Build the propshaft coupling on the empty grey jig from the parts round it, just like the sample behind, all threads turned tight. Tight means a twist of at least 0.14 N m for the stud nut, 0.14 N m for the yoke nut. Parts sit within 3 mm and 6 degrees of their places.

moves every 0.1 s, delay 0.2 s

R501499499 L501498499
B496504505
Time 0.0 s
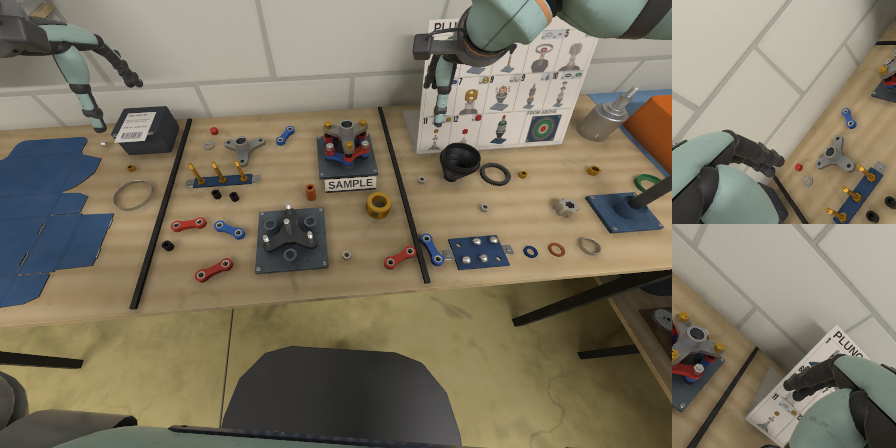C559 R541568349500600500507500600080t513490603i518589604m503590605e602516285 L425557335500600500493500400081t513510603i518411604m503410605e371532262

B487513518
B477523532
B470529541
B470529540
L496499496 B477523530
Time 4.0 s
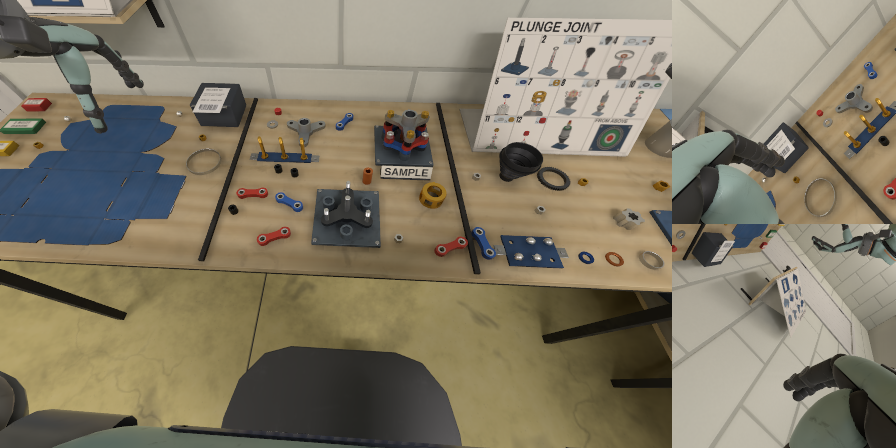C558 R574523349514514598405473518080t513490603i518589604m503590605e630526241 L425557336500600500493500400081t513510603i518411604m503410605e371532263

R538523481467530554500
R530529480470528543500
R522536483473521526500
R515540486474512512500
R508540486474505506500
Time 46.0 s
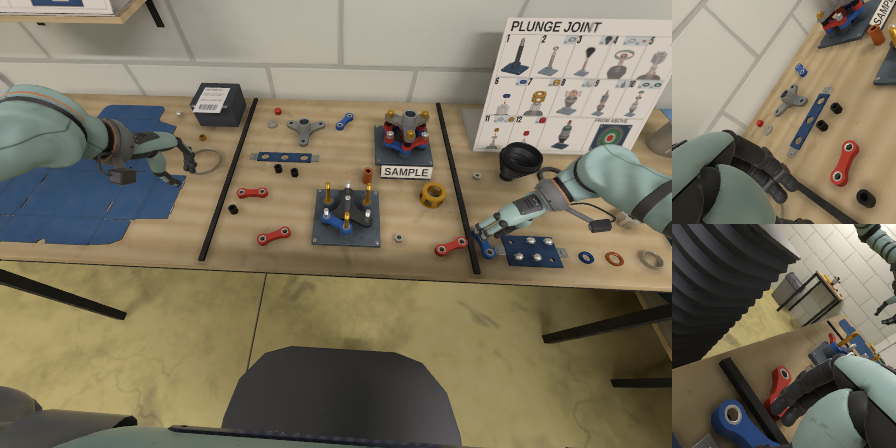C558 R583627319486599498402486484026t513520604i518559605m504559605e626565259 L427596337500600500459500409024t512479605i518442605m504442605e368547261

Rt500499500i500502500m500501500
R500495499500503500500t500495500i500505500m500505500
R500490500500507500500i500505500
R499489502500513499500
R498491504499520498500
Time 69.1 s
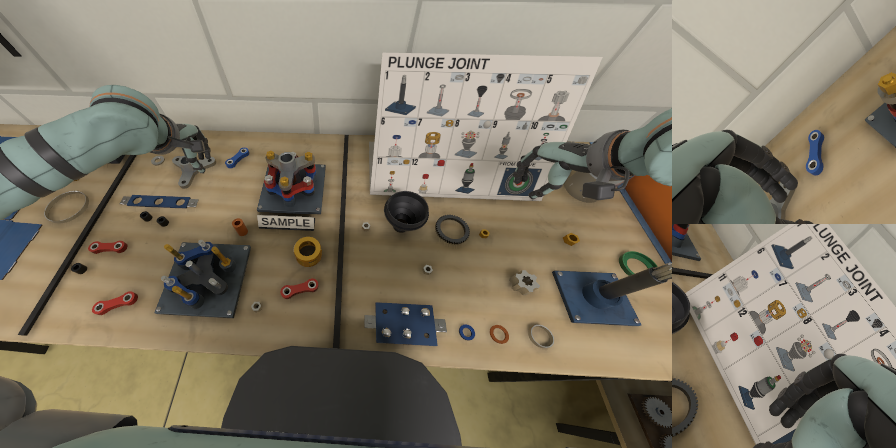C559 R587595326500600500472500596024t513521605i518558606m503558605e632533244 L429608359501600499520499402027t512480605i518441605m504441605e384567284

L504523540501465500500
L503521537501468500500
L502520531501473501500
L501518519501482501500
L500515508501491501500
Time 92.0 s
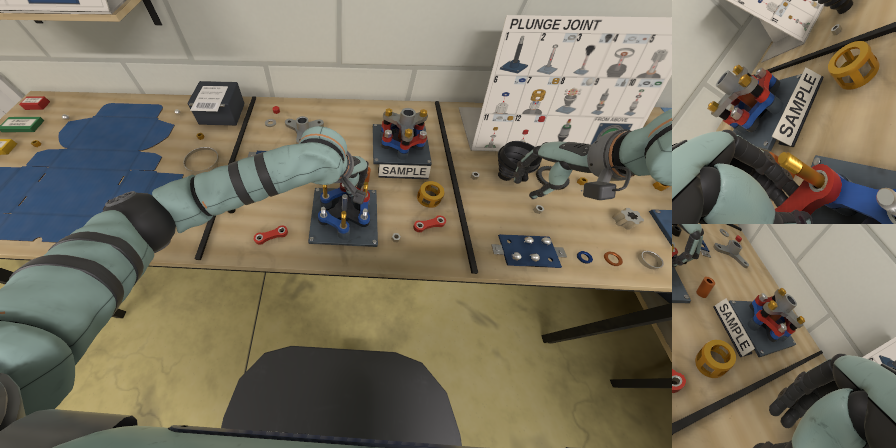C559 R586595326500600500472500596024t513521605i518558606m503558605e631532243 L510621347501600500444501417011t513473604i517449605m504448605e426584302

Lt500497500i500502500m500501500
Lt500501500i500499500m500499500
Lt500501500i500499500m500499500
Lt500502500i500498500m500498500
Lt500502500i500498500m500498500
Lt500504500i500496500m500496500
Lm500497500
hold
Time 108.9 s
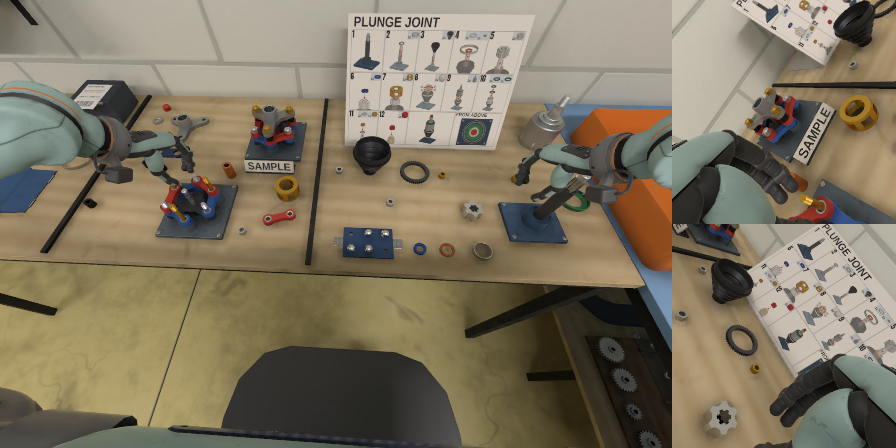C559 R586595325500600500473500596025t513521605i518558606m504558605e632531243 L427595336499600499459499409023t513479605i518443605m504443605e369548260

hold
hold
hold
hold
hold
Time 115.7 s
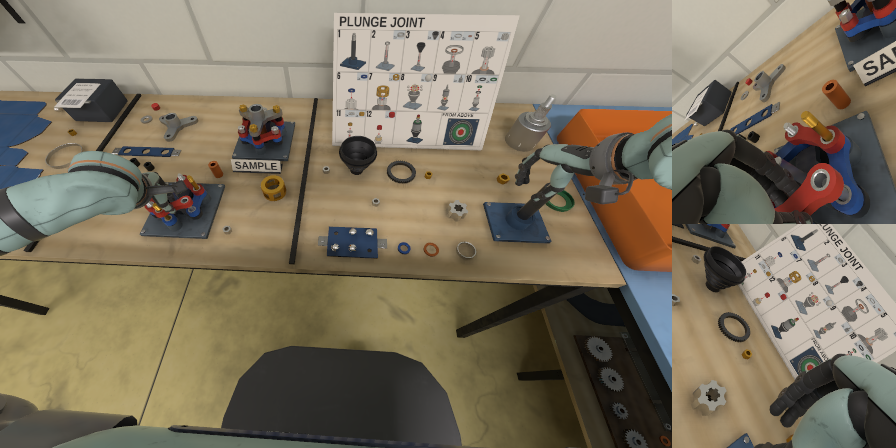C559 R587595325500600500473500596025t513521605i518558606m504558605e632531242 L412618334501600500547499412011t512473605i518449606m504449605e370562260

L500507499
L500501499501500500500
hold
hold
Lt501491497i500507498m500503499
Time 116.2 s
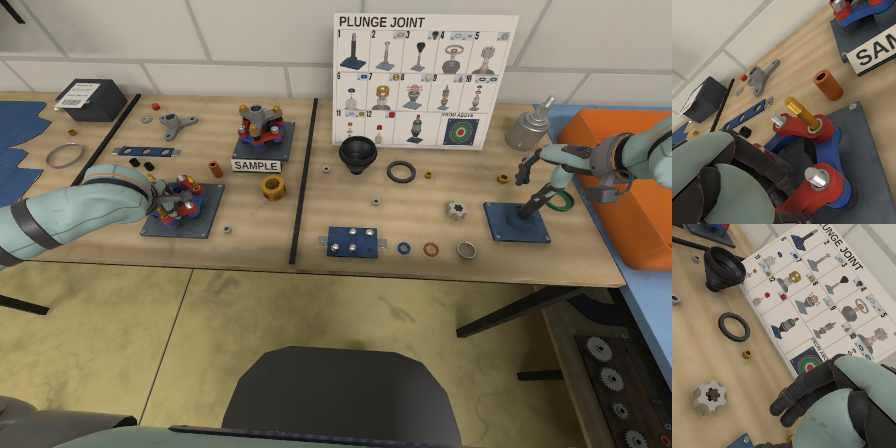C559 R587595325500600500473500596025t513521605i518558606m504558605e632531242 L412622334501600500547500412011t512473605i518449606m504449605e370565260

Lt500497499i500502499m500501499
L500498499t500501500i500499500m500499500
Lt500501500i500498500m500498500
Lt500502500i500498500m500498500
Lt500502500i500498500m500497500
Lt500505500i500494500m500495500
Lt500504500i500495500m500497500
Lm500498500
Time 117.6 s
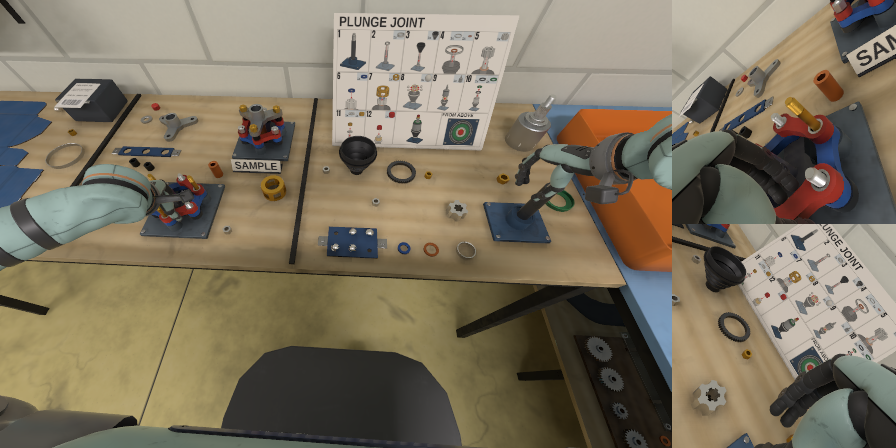C559 R587595325500600500473500596025t513521605i518558606m504558605e632531242 L412620334501600500547500412025t513479605i518441606m504442605e370563260

L507464528500508500500
L512473542500512500500
L515486552500515501500
L516496556501517501500
L515504555501517500500
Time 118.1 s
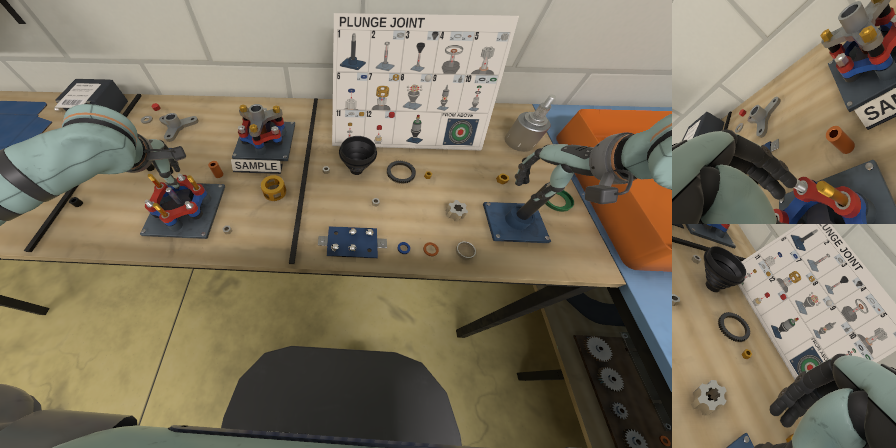C559 R587595325500600500473500596025t513521605i518558606m504558605e631531243 L417606352501600499531499405033t513484605i518438606m504438605e375564273

L512518543501513500500
L508530528502508500500
L504530513502504500500
L501522503501502500500
L499511499
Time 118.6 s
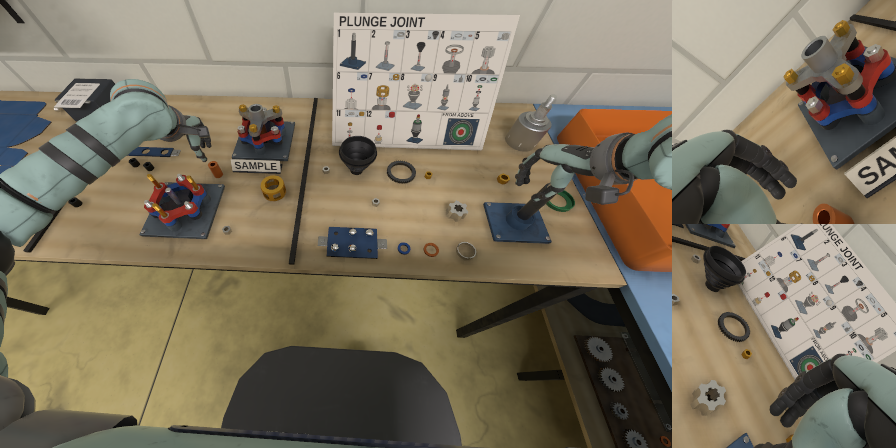C559 R587595325500600500473500596025t513521605i518558606m504558605e631531242 L423616372501600500511500401033t513484605i518438606m504438605e387574284

hold
L500500499
hold
hold
hold
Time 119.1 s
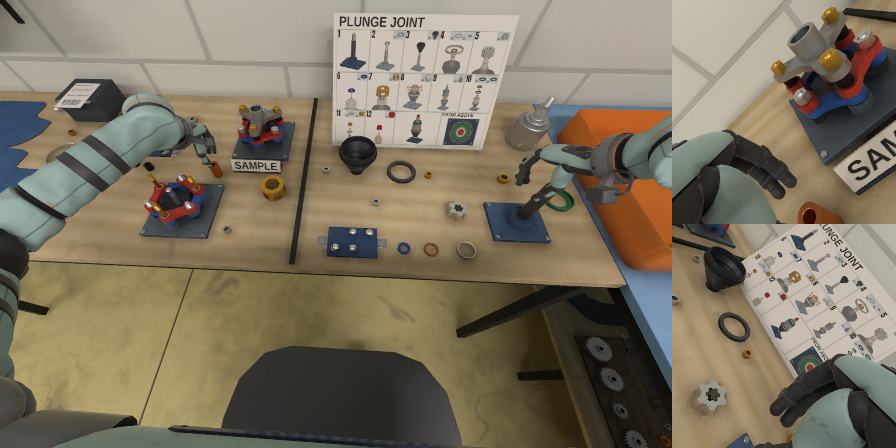C559 R587595325500600500473500596025t513521605i518558606m504558605e631531242 L423620372500600500510500401033t513484605i518438606m504438605e388575284

L499507499
L499516499
L499518499500499501500
L500515499
L500508499
hold
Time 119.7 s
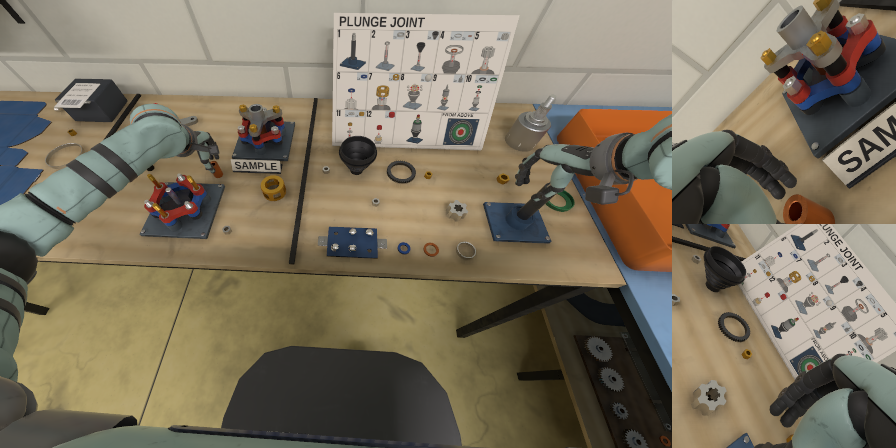C559 R587595325500600500473500596025t513521605i518558606m504558605e631531242 L422626372500600500511500401033t513484605i518438606m504438605e389579283

hold
hold
Lt500493500i500506500m500505500
L500499499
Lt500493500i500507500m500505500
Lt500494500i500507500m500505500
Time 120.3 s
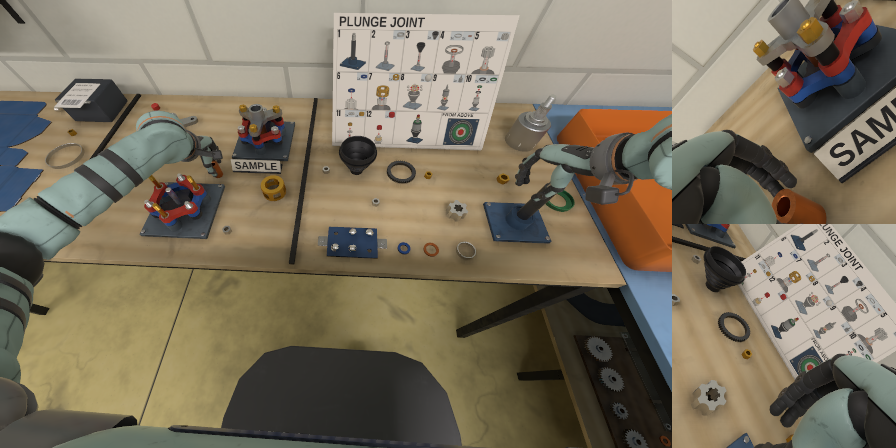C559 R587595325500600500473500596025t513521605i518558606m504558605e631531242 L422628372500600500511500401028t513481605i518441606m504440605e389579283

L500498499t500500499i500507500m500505500
Li500502499m500505500
Lt500495499i499504499m500500499
Lt501488498i499504498m500500499
Lt501486497i499505498
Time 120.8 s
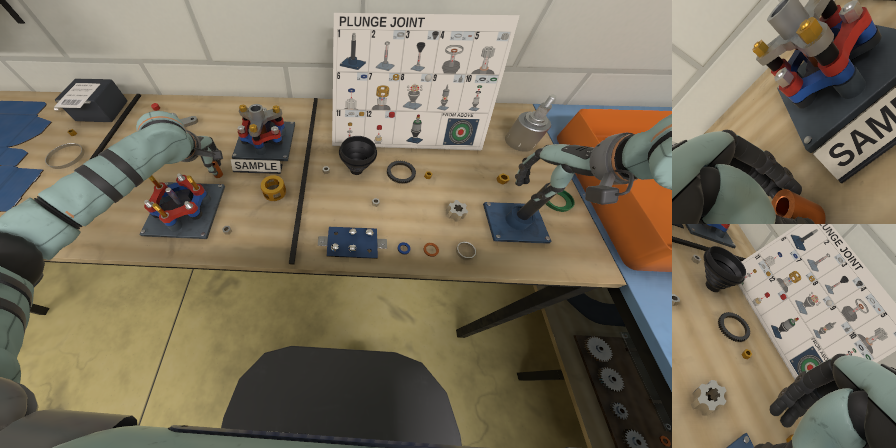C559 R587595325500600500473500596025t513521605i518558606m504558605e631531242 L422628372500600500511500401020t513479604i518448606m504446606e389579283

Li500506498m500502499
Lt501490497i500507498m500504499
hold
hold
L500487499
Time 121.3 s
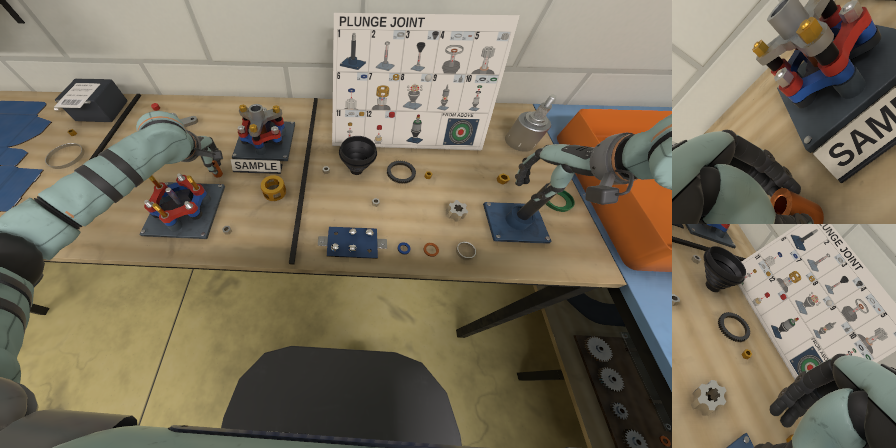C559 R587595325500600500473500596025t513521605i518558606m504558605e631531242 L422628372500600500511500401017t513475604i518447605m503444605e389579283

L499473497
L495459491501498500500
L491452482500494500500
L484457467500489500500
L478468454500485499500
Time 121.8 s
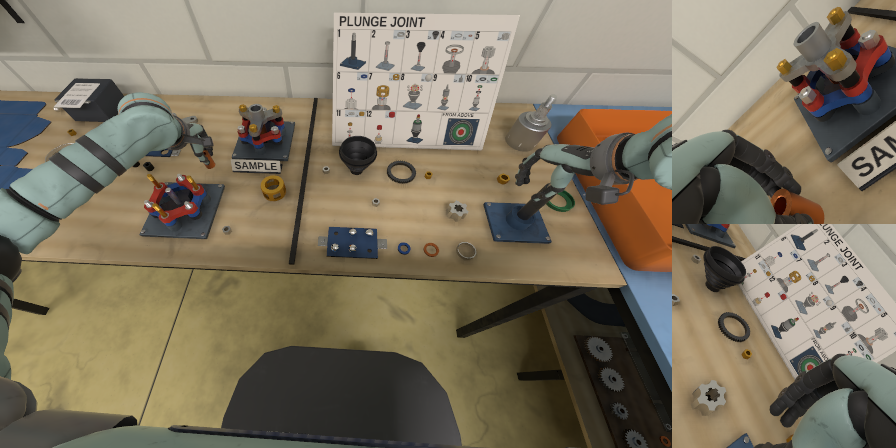C559 R587595325500600500473500596025t513521605i518558606m504558605e631531242 L421613369500600501515501401017t513475604i518447605m503444605e384572281

L476480450499483499500e473471468
L477490453499484500500
L483499465499488500500
L490505479499492500500
L495504491
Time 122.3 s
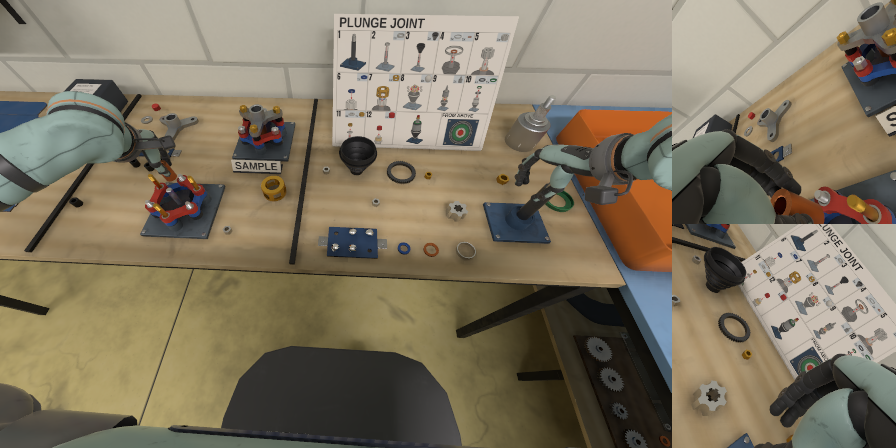C558 R587595325500600500473500596025t513521605i518558606m504558605e632531243 L409604347500600501541501409017t513475604i518447605m503444605e371559266

L499501497
hold
hold
hold
L500500499500500501500
L501502499500500502500
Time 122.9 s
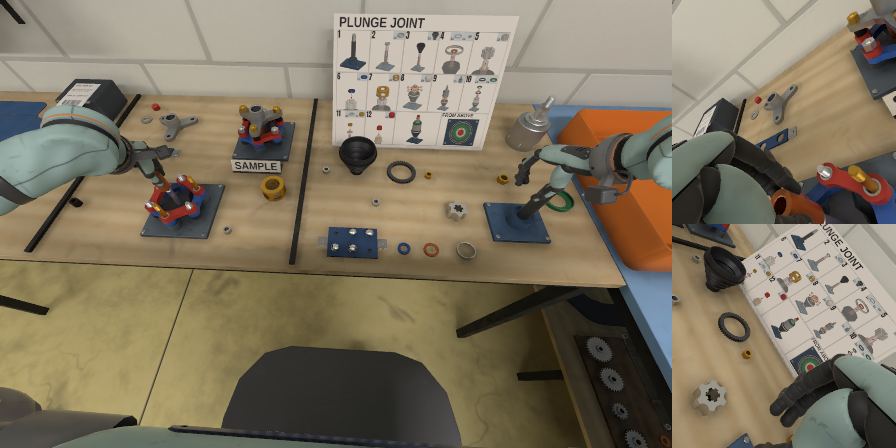C559 R587595325500600500473500596025t513521605i518558606m504558605e632531242 L408606344500600500544500410017t513475604i518447605m503444605e370558264

L501507499500500502500
L501512499
L500514499
L500515499
L500515499
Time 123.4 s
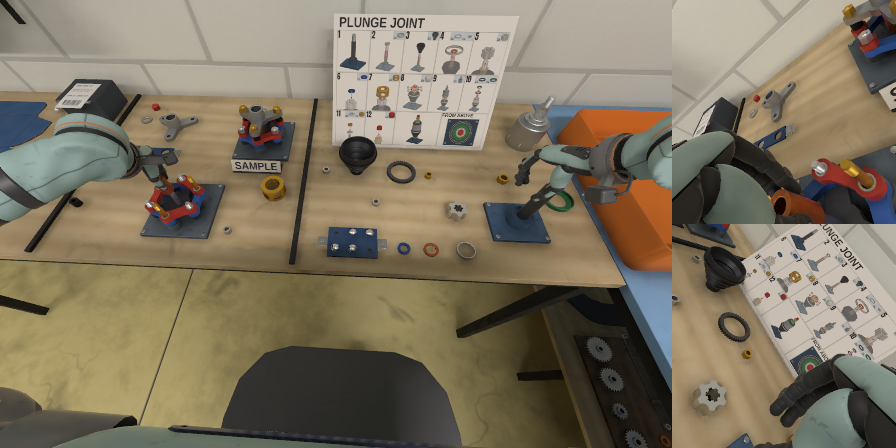C559 R587595325500600500473500596025t513521605i518558606m504558605e631531242 L408610344498600500544501410017t513475604i518447605m503444605e371562265

L499514499
L499513498t500491498m500504498
L499512498
L499507499
hold
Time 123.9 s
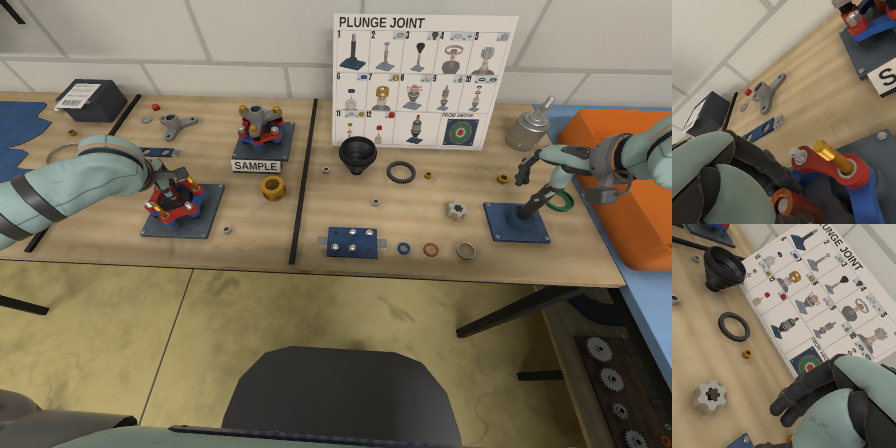C559 R587595325500600500473500596025t513521605i518558606m504558605e631531242 L408619344498600500544501410017t514475604i518447605m503445605e372567265

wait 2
Lt499495499i500503499m500502499
Lt500501500i500501500m500501500
Li500499500m500499500
Lt500502500i500498500m500498500
Lt500502500i500498500m500497500
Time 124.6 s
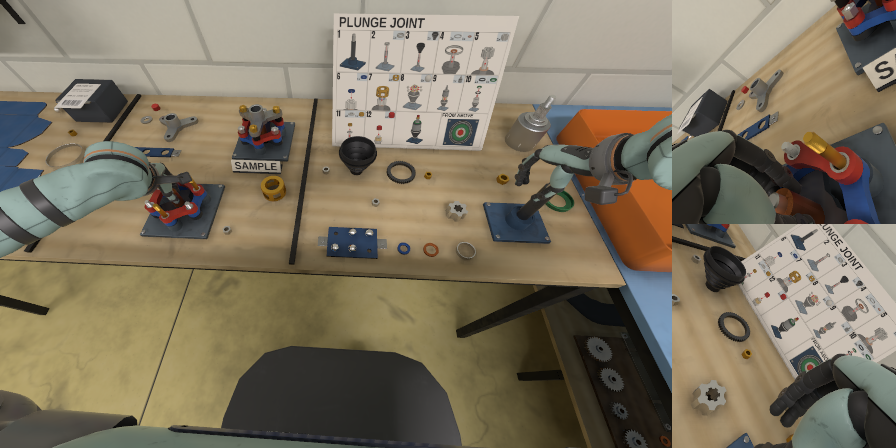C559 R587595325500600500473500596025t513521605i518558606m504558605e631531242 L408620344498600500544501410019t514477605i519446606m503444605e372567265

Lt500503500i500497500m500497500
L500498499t500506500i499492500m500495500
Lt499505500i499494500m500497500
hold
L500498499
hold
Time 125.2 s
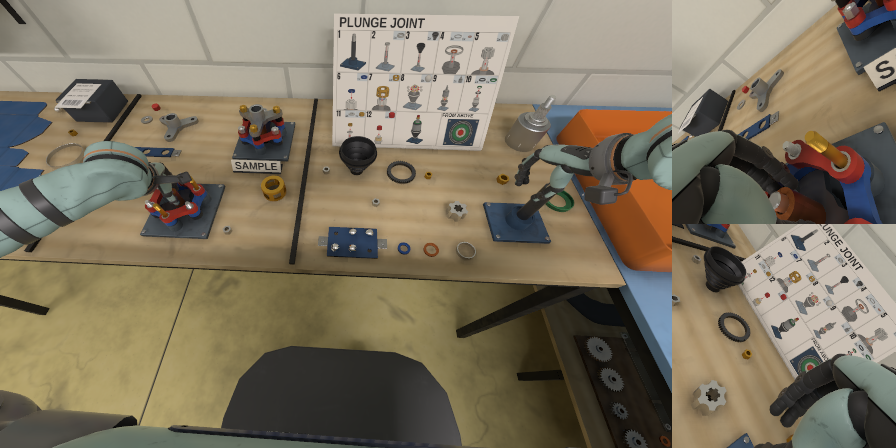C559 R587595325500600500473500596025t513521605i518558606m504558605e632531243 L408620344498600500544501410032t513483605i518438606m503439605e372567265

hold
L500488499t500498500i500502500m500501501
L499475500
L493464506m500501500
L485460514500501500500
L473472526500502499500
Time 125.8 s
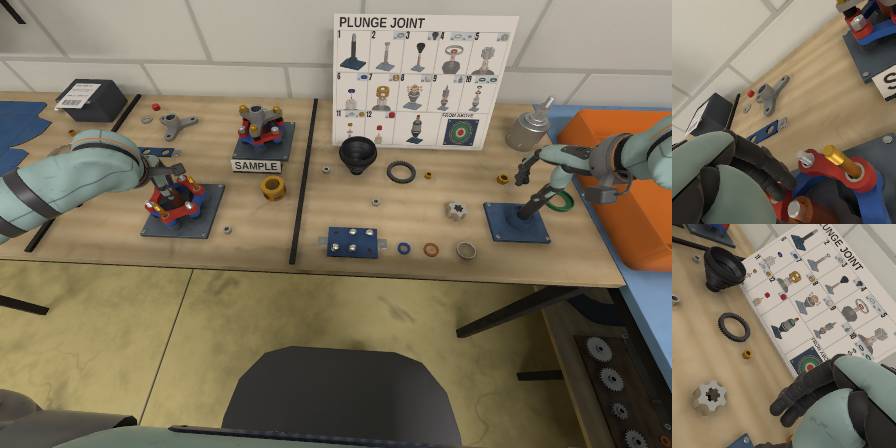C559 R587595325500600500473500596025t513521605i518558606m504558605e632531243 L407611345498600500543501410029t513482605i518440606m503439606e371562265

L463489537500503499500
L458503542500503500500
L457511542500503500500
L458517540501503500500
L462523537501502500500
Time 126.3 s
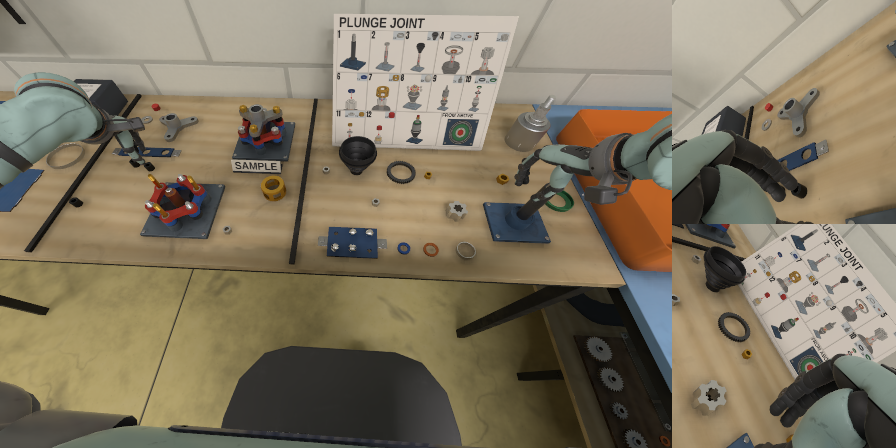C559 R587595325500600500473500596025t513521605i518558606m504558605e632531242 L388606365500600499539499408029t513481605i518440606m503440605e375563272

L471532528501502500500
L481537518
L490532508
L497522502
L500511499
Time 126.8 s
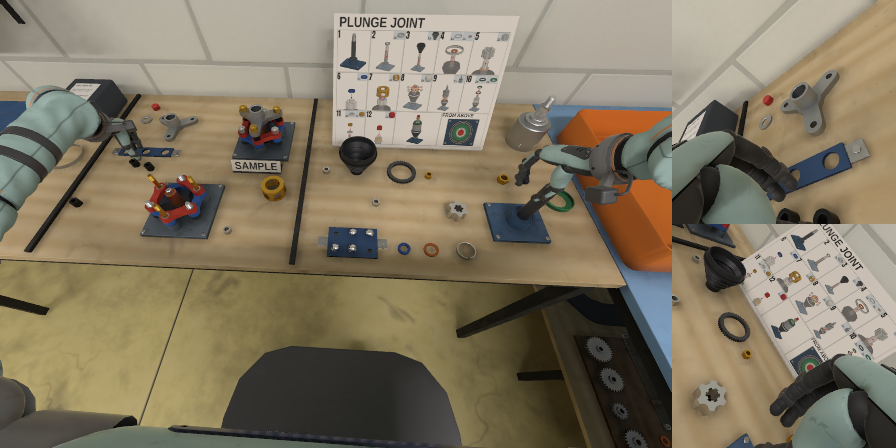C559 R587595325500600500473500596025t513521605i518558606m504558605e632531242 L375622379501600499536499407029t513481605i518440606m503440605e385571283

hold
hold
hold
hold
L501506499
L502513499
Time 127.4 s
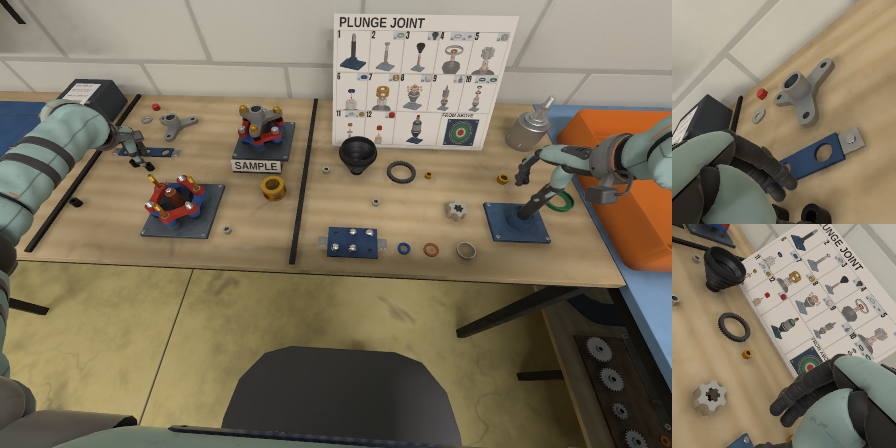C559 R587595325500600500473500596025t513521605i518558606m504558605e632531242 L374626379500600500536500407029t513481605i518440606m503440605e386573284

L501514499
L501512499501501500500
hold
L501500499500500500500
hold
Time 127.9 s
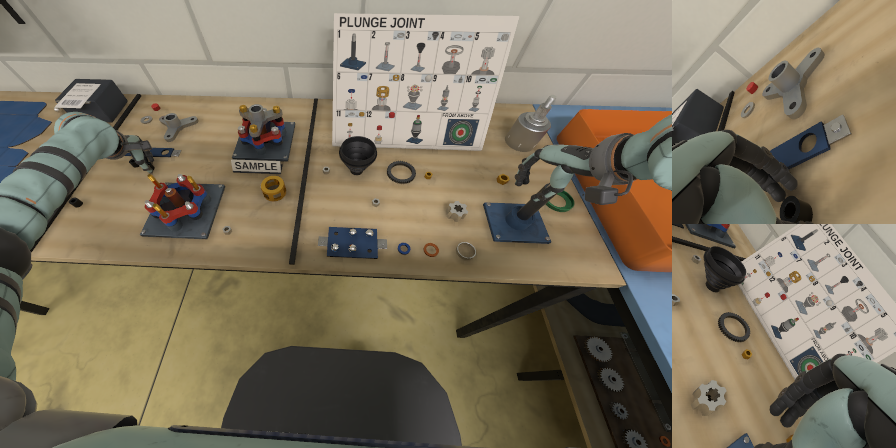C559 R587595325500600500473500596025t513521605i518558606m504558605e632531242 L375632379500600500535500407029t513481605i518440606m503440605e388576284

hold
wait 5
Lt500494500i500507500m500505500
hold
Li500507500m500505500
Lt500495500i500507500m500505500
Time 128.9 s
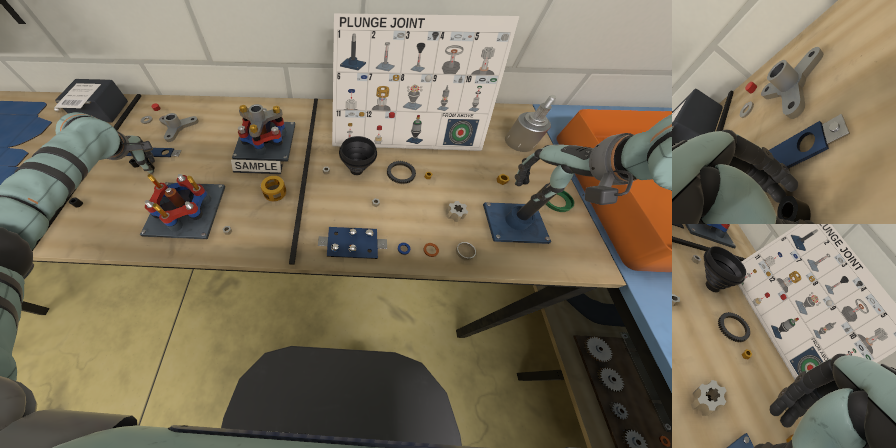C559 R587595325500600500473500596025t513521605i518558606m504558605e632531242 L375632379500600500536500407021t513478605i518445606m503443605e388576284

Lt500495500i500507500m500505500
Lt500495500i500508499m500505500
Lt500497499i500504499m501501500
Lt500492498i500504498m501501499
Lt500490496i499504497m501502498
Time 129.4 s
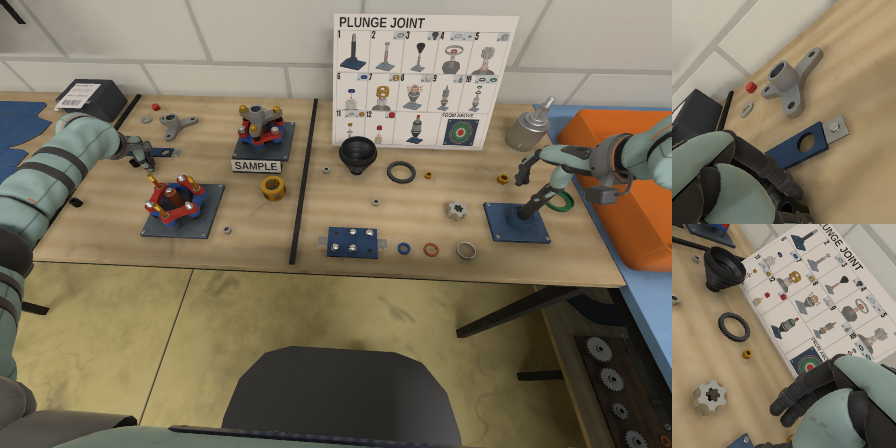C559 R587595325500600500473500596025t513521605i518558606m504558605e632531242 L375632379500600500536500407012t513475605i518452606m503447606e388576284

Li499504498m500503498
Lt500492498i500505499m500506498
Lt500496499m500503499
hold
Lt500502502i500501501m500502501
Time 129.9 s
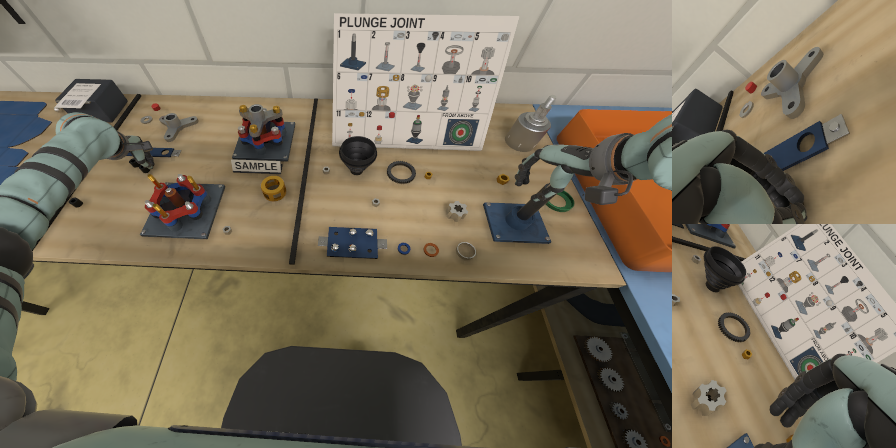C559 R587595325500600500473500596025t513521605i518558606m504558605e632531242 L375632379500600500536500407000t513466603i518457604m504451604e388576284

Lt500501502i500502501
Lt500500501m500503501
Lt500497501m500504501
Lt500495500m500504500
Lt500497500
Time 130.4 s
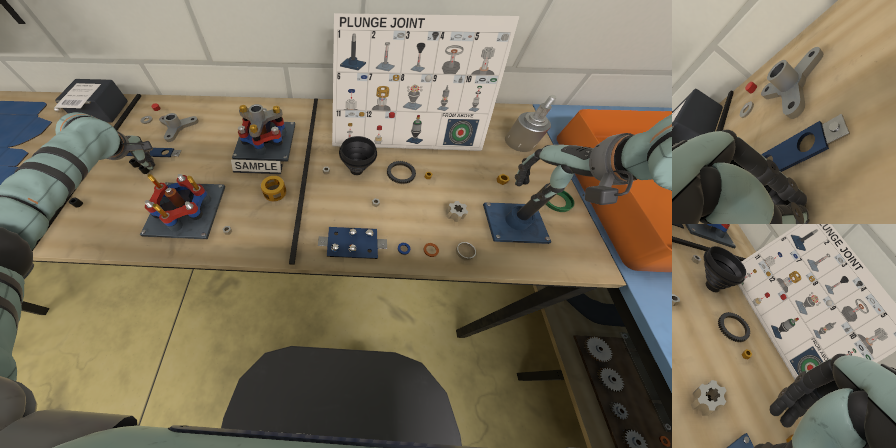C559 R587595325500600500473500596025t513521605i518558606m504558605e632531242 L375632379500600500536500407000t513467605i518458606m504454605e388576284

Lt500494498i499504499m500502499
Lt500495498
hold
hold
L499489497500503500500t501496499
L498480496500507500500t501500500i500499500m500497501
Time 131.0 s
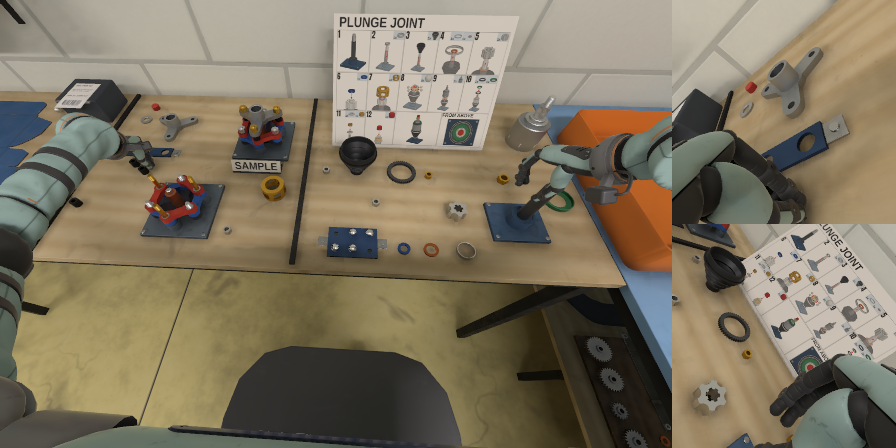C559 R587595325500600500473500596025t513521605i518558606m504558605e632531242 L375632379500600500536500407000t512465604i517458606m504456605e388576284

L494477493500514500500t501509501i500490501m500490501
L492480490500519500500t501515500i500482501m500485500
L494491492500514500500t500515500i500484500m500486500
L497503496500507500500i500490499
L499505498
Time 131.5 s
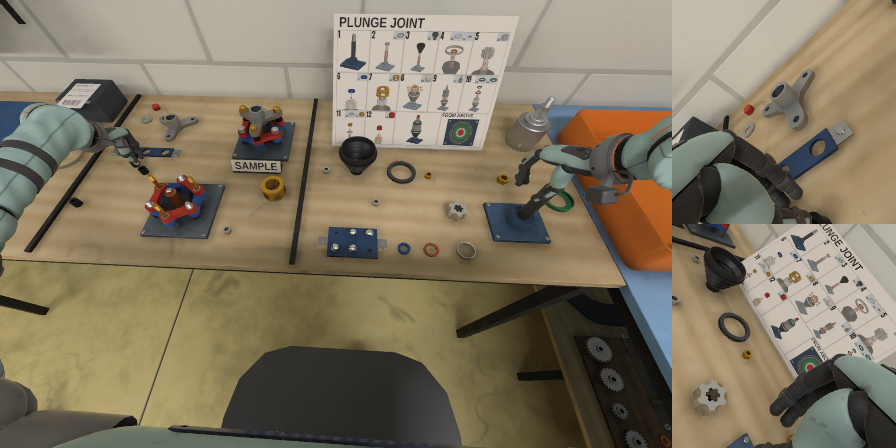C559 R587595325500600500473500596025t513521605i518558606m504558605e632531242 L372624376500600500513500401020t513476605i518443606m504444605e384572281

Lm500499500
hold
hold
hold
hold
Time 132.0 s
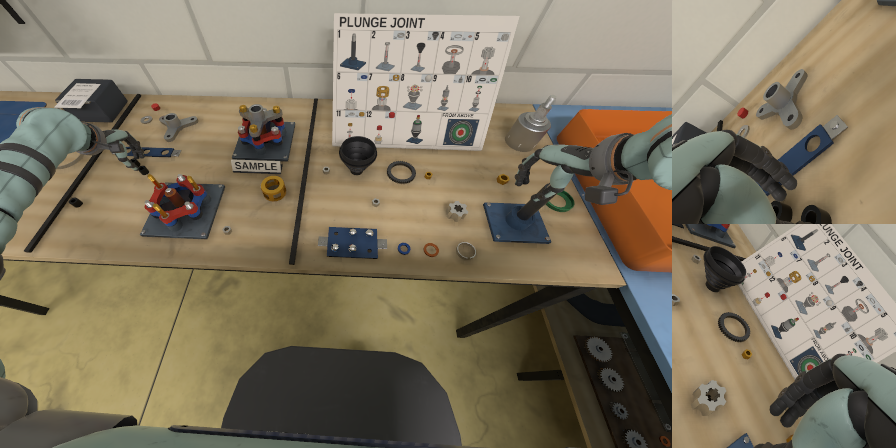C559 R587595325500600500473500596025t513521605i518558606m504558605e632531242 L372626376500600500511500401029t512481605i518440605m504440605e384573281

L501506499
L501514498500501499500
L500515498
L500511498
L501505499
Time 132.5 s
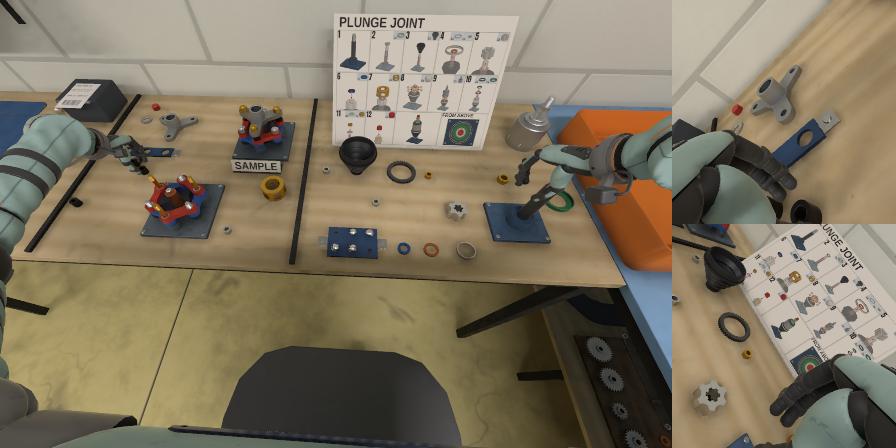C559 R587595325500600500473500596025t513521605i518558606m504558605e632531242 L372631376501600500510500400029t512481605i518440605m504440605e385575281

hold
hold
L500498498
Lt500496500i500503500m500503500
Lt500494500i500505500m500505500
L500498499t500494500i500505500m500505500
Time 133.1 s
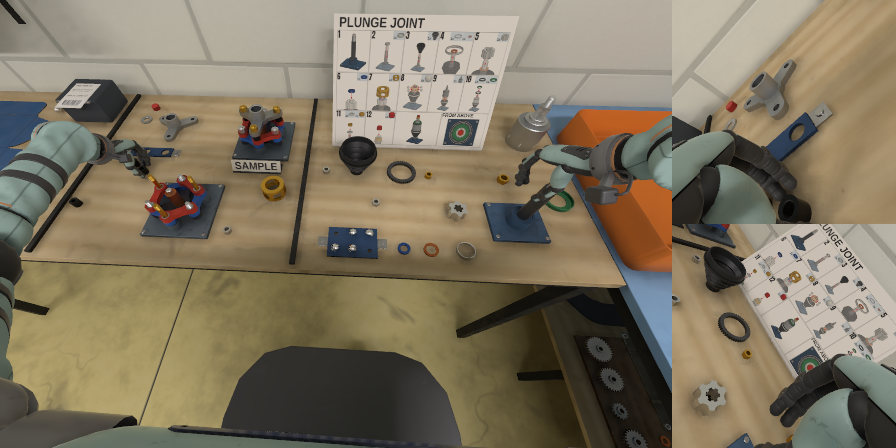C559 R587595325500600500473500596025t513521605i518558606m504558605e632531242 L372632376501600500510500400029t512481605i518440605m504440605e386576281

Lt500495500i500505500m500505500
L500498499t500495500i500506500m500505500
Lt500495500i500505500m500505500
Lt500498499i500501499m500501499
Lt501493498i500503499m500501499
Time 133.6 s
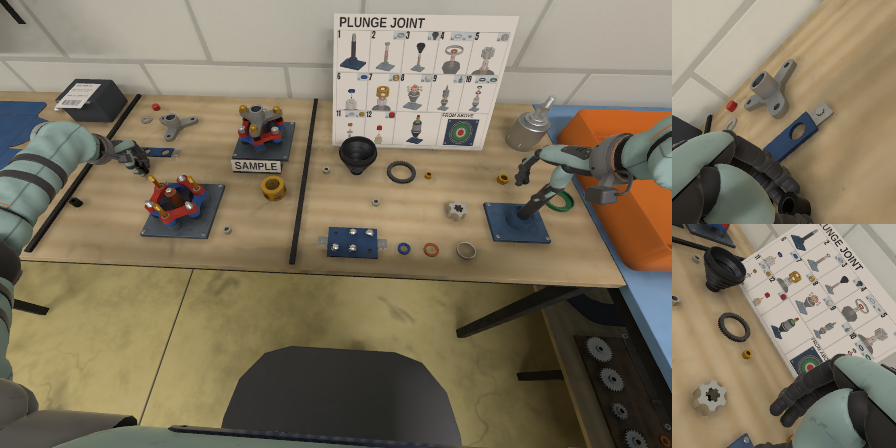C559 R587595325500600500473500596025t513521605i518558606m504558605e632531242 L372632376501600500510500400015t512475605i518447606m504447606e386576281

Lt501490496i500505498m500502498
Lt501491497
Li500506498m500504499
hold
Lt500495499i499504499m500503499
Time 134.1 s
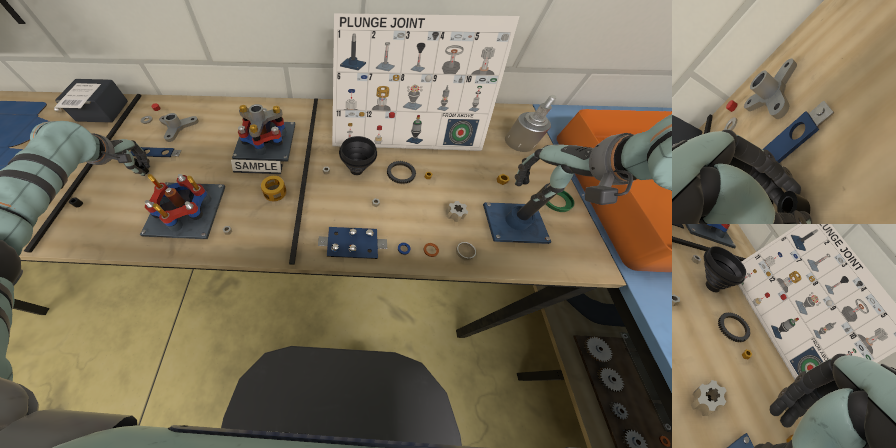C559 R587595325500600500473500596025t513521605i518558606m504558605e632531242 L372632376501600500510500401013t513473604i518447605m503446605e386576281

hold
hold
L501489499
L502479498
L506468493501499500500
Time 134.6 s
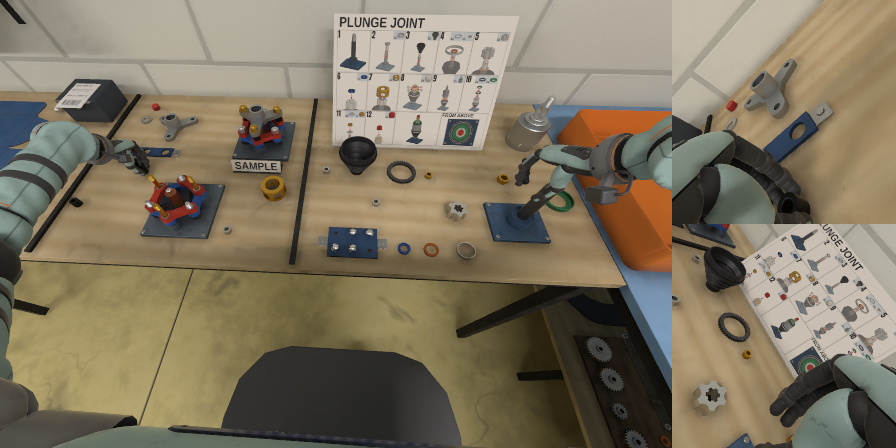C559 R587595325500600500473500596025t513521605i518558606m504558605e632531242 L372632376501600500510500401014t513474604i518448605m503447605e385575281

L512461487501497500500
L520461479500496500500
L529465472500495500500t500492498i500504499
L534470467500493499500i500505499
L536476465499493499500t500491498
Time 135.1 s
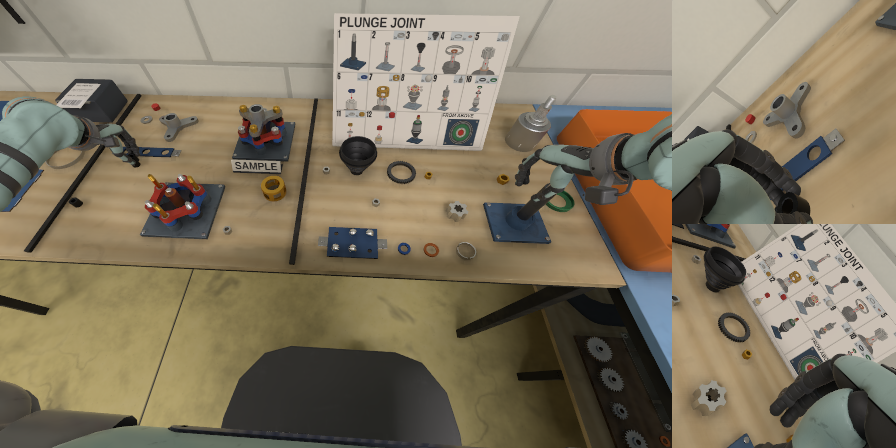C559 R587595325500600500473500596025t513521605i518558606m504558605e632531242 L379615369500600501515501401014t513474604i517448605m503447605e375566270

L533482468499494499500m500503499
L529487473499495499500
L520495480499496499500
L512501488500497499500
L506502494t500493498
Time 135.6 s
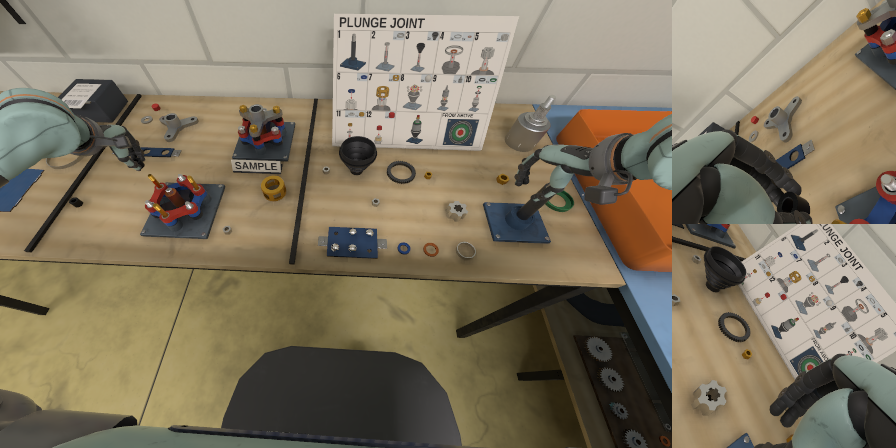C559 R587595325500600500473500596025t513521605i518558606m504558605e631531243 L395605353500600501526501403013t512473605i518448606m503447605e369557262

L502500497t500495498i500504498m501503499
hold
Li499503499
hold
hold
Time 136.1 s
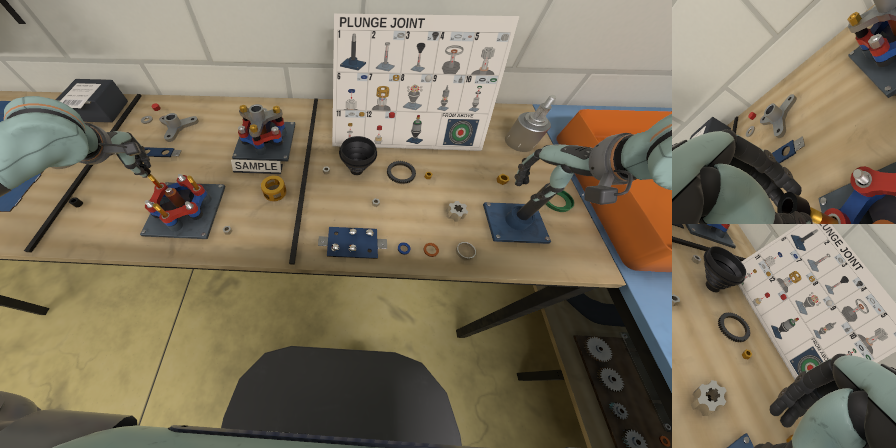C559 R587595325500600500473500596025t513521605i518558606m504558605e632531242 L398606351501600501528501404014t512474604i518448605m504447605e369557261

L500500500
L501503500499500500500
L501507500
L500510499500500501500
L499512499
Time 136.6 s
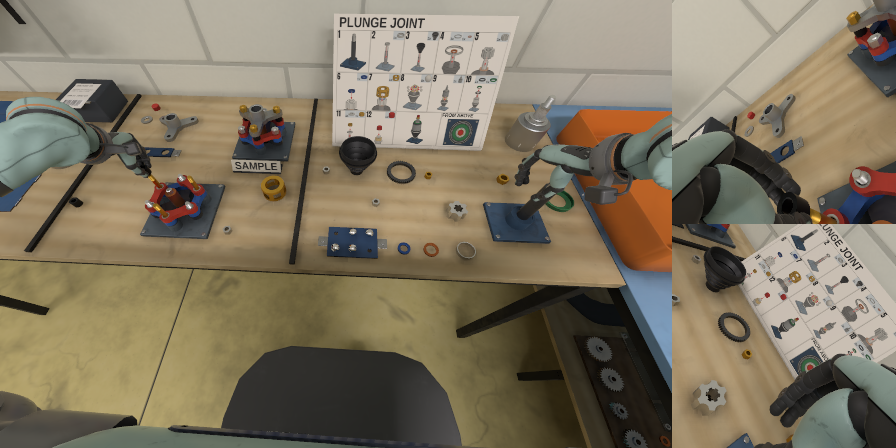C559 R587595325500600500473500596025t513521605i518558606m504558605e632531243 L398607351501600500528500404014t512474604i517448605m504447605e370559262

L500512499
L500512499
L500512499
L500511499
L500509499
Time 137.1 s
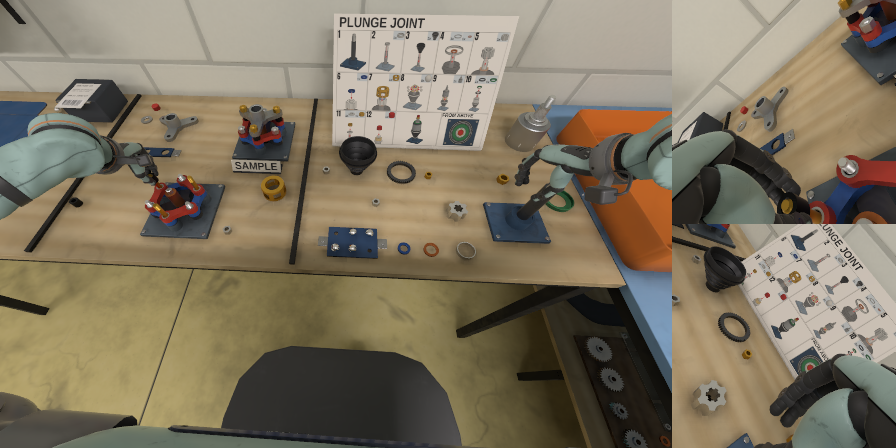C559 R587595325500600500473500596025t513521605i518558606m504558605e632531243 L398615351500600500528500404014t512474604i517448605m504447605e370563262

L500505499
hold
hold
hold
Lt500497500i500502500m500501500
